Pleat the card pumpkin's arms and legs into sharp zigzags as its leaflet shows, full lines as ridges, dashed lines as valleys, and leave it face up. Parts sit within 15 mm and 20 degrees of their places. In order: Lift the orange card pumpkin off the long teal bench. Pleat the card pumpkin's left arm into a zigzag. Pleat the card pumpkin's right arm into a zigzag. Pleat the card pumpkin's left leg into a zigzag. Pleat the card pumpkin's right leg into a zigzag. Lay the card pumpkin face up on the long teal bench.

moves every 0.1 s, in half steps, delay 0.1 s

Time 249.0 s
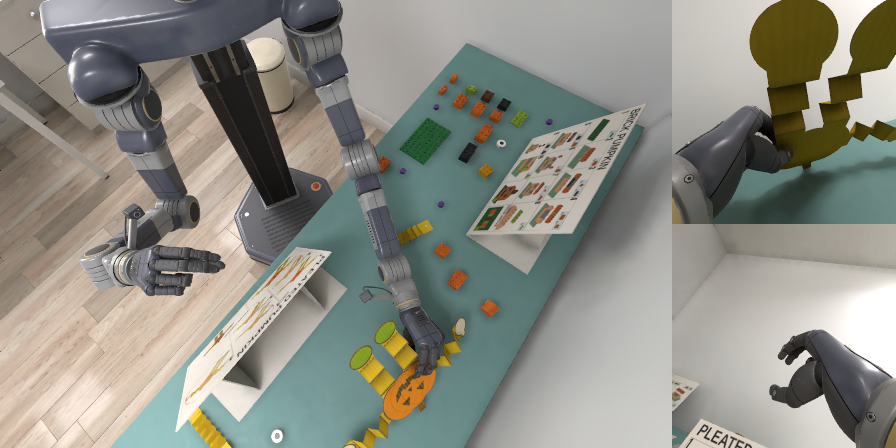C568 R444631286597524496523405480042t515518624i524576625m506575625r490540566l478539559e384701342 L539709245502554416451574546000t515461624i523451625m506451625r490460560l480462554e507689374

L486526519512502508500t500502500i500497500m501498500l500499500
L486526519512500508500t501502499i501493501m500496499
L486524519511500506500t500506499i500486501m500489500r500500502l500500501
L486524519511500506500t500515500i500486501m500479501r500500504l500500503
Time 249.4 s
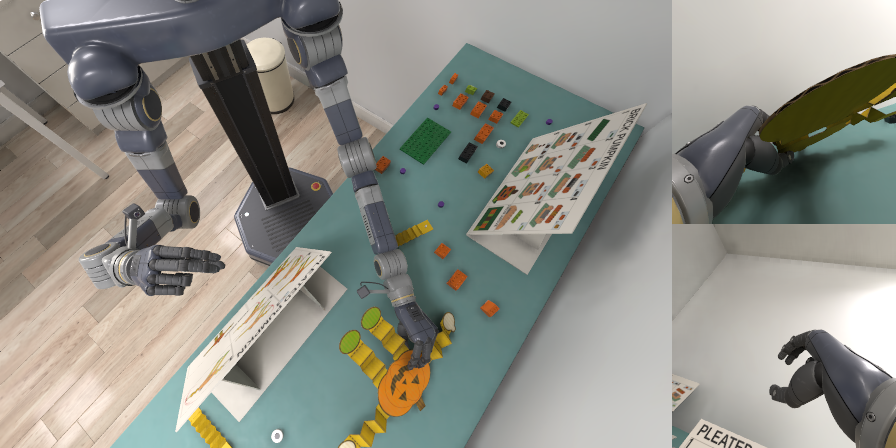C568 R444631286597524496523405480042t515518624i524576625m506575625r490540566l478539559e384701342 L536716249498561421447566553002t515465624i523448625m506448625r490460559l479461554e505693378

L486524519512500508500t500513501i500486500m500484501l500500503
L485524521512500508500t500508501i500492499m500492500r500500504l500500503
L489522520511502506500l500500503
L502514525l500500502
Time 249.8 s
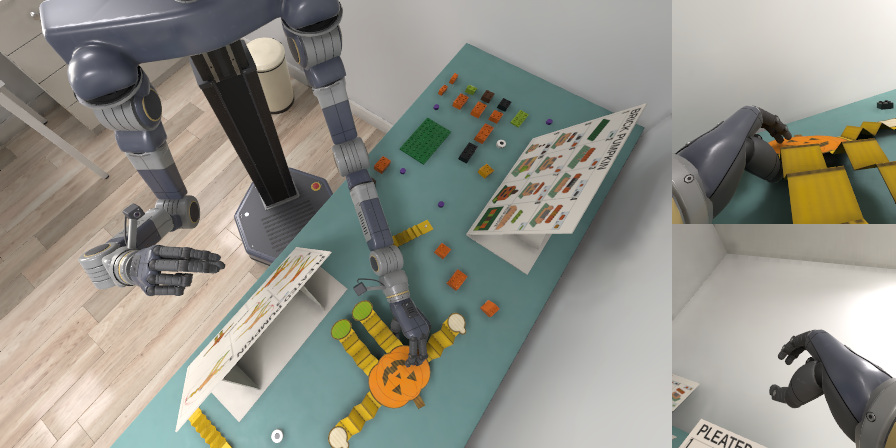C568 R444631286597524496523405480042t515518624i524576625m506575625r490540566l478539559e384701342 L533722253494568427444559558032t515478624i524432626m506430626r490460563l479461557e501696381

L515500531r500500501
L515492531r500500501
L515484526
L512466519t500499500
